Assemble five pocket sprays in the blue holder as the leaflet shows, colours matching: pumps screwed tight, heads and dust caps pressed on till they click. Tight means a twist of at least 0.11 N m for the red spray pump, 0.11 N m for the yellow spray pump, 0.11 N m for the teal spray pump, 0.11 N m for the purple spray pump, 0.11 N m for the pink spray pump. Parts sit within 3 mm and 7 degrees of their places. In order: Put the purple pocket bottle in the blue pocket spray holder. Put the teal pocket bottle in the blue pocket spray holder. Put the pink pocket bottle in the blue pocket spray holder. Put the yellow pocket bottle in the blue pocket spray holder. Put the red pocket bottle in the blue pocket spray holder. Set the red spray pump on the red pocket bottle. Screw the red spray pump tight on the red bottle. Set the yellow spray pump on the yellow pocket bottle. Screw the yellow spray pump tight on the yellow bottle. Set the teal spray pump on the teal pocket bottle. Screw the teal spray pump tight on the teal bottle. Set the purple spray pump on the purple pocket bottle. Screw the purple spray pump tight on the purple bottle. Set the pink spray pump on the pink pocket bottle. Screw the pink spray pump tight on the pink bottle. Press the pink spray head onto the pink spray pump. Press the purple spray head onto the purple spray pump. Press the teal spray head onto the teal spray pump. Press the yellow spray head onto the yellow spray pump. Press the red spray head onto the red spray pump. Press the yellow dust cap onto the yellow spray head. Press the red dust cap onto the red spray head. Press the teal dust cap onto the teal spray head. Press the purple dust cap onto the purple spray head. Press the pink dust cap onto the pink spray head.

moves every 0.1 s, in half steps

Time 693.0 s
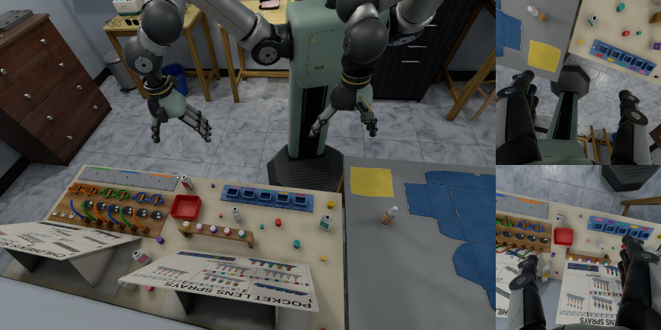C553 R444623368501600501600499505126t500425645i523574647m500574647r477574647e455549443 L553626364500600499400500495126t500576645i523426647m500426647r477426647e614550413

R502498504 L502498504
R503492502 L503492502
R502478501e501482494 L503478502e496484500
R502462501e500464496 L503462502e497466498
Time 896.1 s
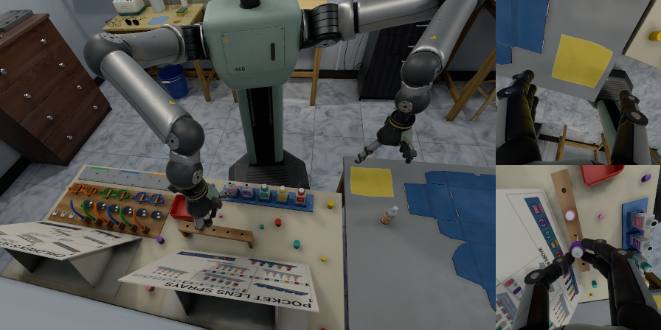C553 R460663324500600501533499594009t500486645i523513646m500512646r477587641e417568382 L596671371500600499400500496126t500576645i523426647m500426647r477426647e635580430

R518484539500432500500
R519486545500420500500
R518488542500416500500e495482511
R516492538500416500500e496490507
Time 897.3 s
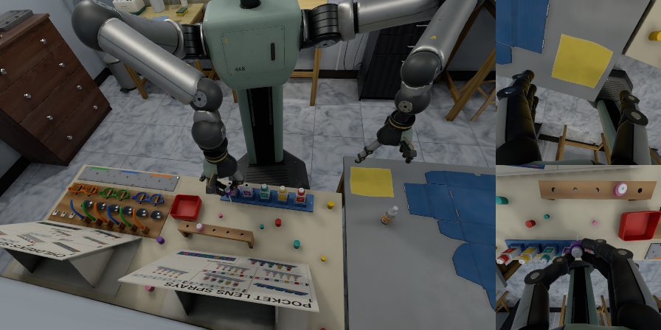C553 R471659346500600501401500512009t500486645i523513646m500512646r477587641e417555390 L595671371500600499400500496126t500576645i523426647m500426647r477426647e635580430

R520500540500416500500
R522502544500414500500
R521502546500420500500
R519506545501436498500
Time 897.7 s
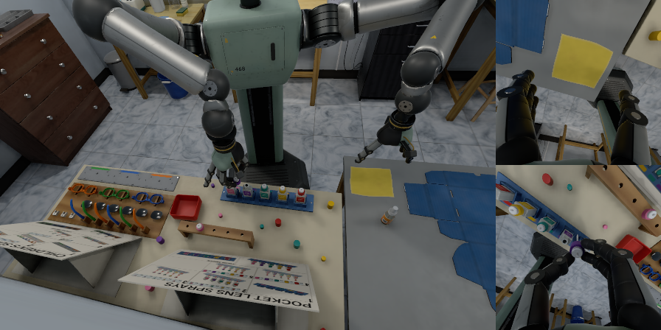C553 R476660356499600501417500445009t500486645i523513646m500512646r477587641e419551392 L596671371500600499400500496126t500576645i523426647m500426647r477426647e635580430

R517508541501456498500e514490504
R515510533500476500500
R510510522
R503506511
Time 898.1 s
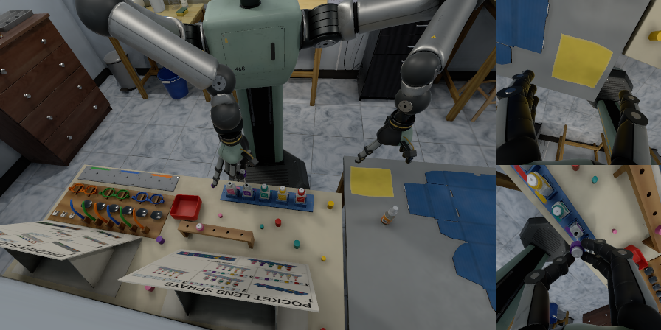C553 R479662362499600501430500428009t500486645i523513646m500512646r477587641e422550392 L596671371500600499400500496126t500576645i523426647m500426647r477426647e635580430

hold
hold
R499502502
R499508502
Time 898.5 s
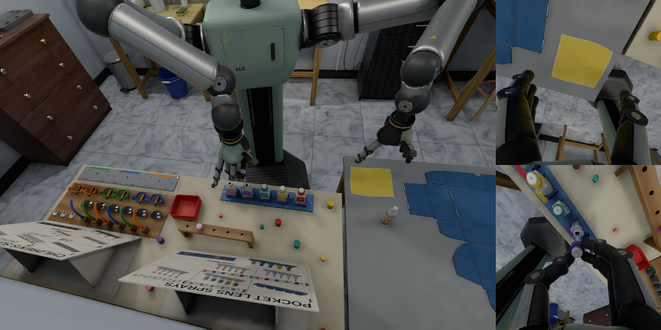C553 R480663363500600501430500429009t500486645i523513646m500512646r477587641e421550392 L595671371500600499400500496126t500576645i523426647m500426647r477426647e635580430

R499514502
R499520502
R499528502
R499536502
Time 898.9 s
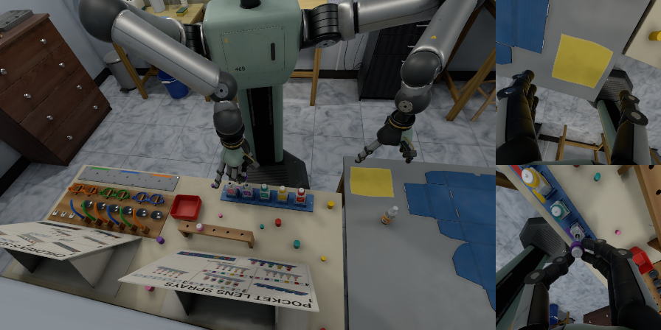C553 R480667363499600501430500429009t500486645i523513646m500512646r477587641e422553390 L596671371500600499400500496126t500576645i523426647m500426647r477426647e635580430

R499542502
R499540502e500534477
R499532502e495536478
R499524502498500499500e493530484
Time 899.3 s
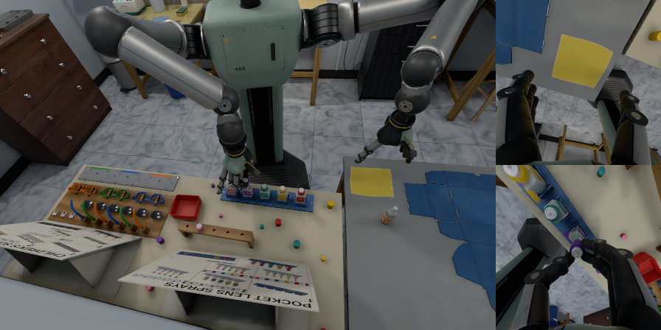C553 R480676363500600501430501429009t500486645i523513646m500512646r477587641e423559386 L596671371500600499400500496126t500576645i523426647m500426647r477426647e635580430

R497514501
R497506501
R499502502
hold
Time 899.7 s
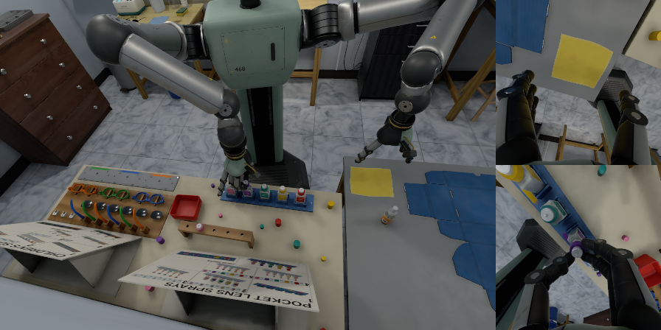C553 R480678363500600501430500429009t500486645i523513646m500512646r477587641e422561384 L596671371500600499400500496126t500576645i523426647m500426647r477426647e635580430

hold
hold
R499504502
R500508504500508500500
R503508507500550500500
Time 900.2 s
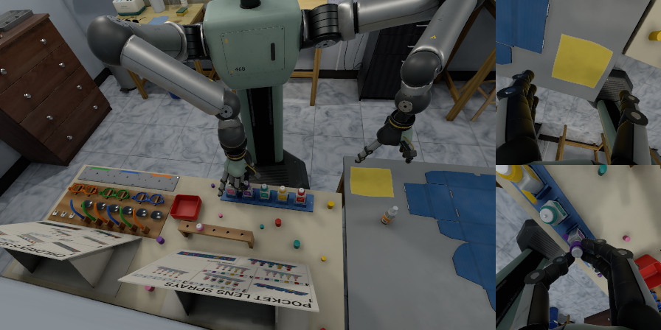C553 R480679363500600501428500431009t500486645i523513646m500512646r477587641e423562384 L596671371500600499400500496126t500576645i523426647m500426647r477426647e635580430

R507502507500594500500
R508500505500616500500
R510500504500620500500
R511500502500620500500e497524489
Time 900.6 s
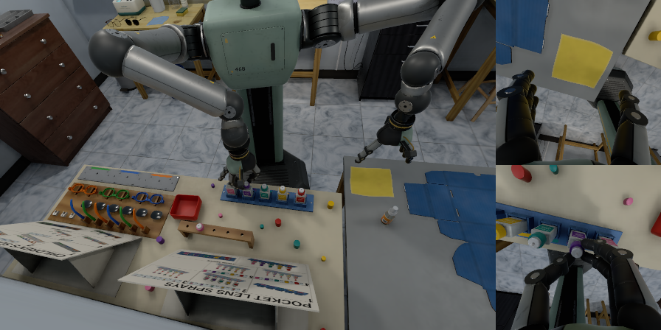C553 R482680364500600501400500502007t500486644i523513646m500511646r477587641e421568381 L596671371500600499400500496126t500576645i523426647m500426647r477426647e635580430

R510500499500618500500e502522489
R509500496500620500500e500526488
R506500494500620500500e497528489
R504500493500620500500e496528491
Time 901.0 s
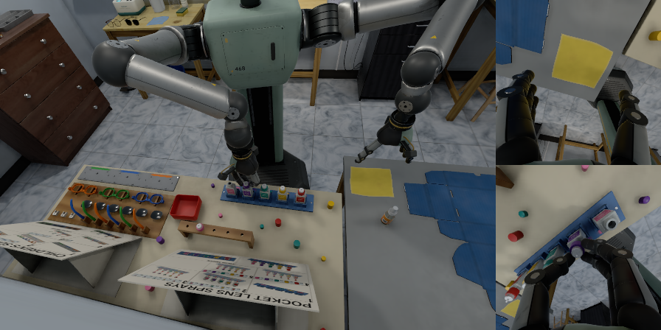C553 R485680363500600501438499579007t500486644i523513646m500511646r477587641e420573379 L596671371500600499400500496126t500576645i523426647m500426647r477426647e635580430

R503500492500622500500e498528492
R499500490500620500500e500524493
R496500491500620500500
R495500492500620500500
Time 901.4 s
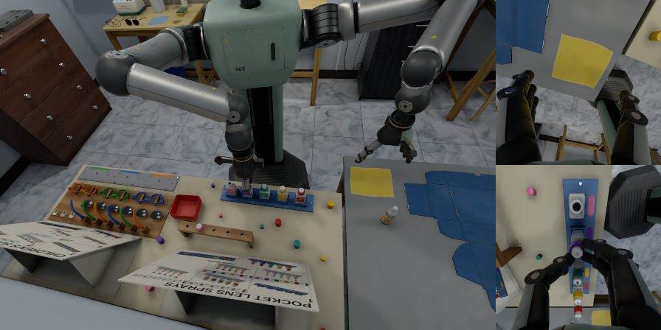C553 R485680360500600501524499597007t500486644i523513646m500511646r477587641e419579378 L596671371500600499400500496126t500576645i523426647m500426647r477426647e635580430

R494500491500618500500e501504498
R493500493500618500500e500500500
R492500495500620500500e502496501
R488500497500620500500e497500501
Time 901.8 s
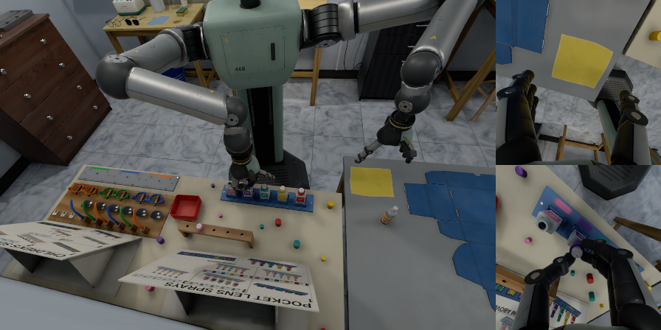C553 R484680358500600501591500542007t500486644i523513646m500511646r477587641e418579378 L596671371500600499400500496126t500576645i523426647m500426647r477426647e635580430

R487498499500620500500e493506500
R486500503500620500500e492500502
R488500504500620500500e492502502
R489500507500620500500e490508501
